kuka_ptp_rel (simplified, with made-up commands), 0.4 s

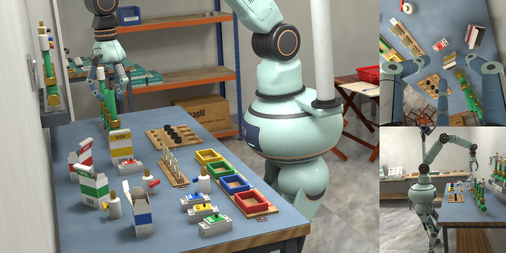R joints -15 30 80 -2 67 75, 547 137 252, 0 -1 -100, 50 -87 1, 49, tips 0 -32 146, 28 16 146, -29 17 147. Torso joints 319. Base. Camera 679 1511 574, -23 -92 -30, -96 27 -8

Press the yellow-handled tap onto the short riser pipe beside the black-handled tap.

PTP_REL {A1 -0.08, A2 0.08, A3 -0.11, A4 -0.04, A5 0.05, A6 0.10}
GRIP(49.1)
SET_base({forward 4.0, left 43.9, turn_left -0.08})
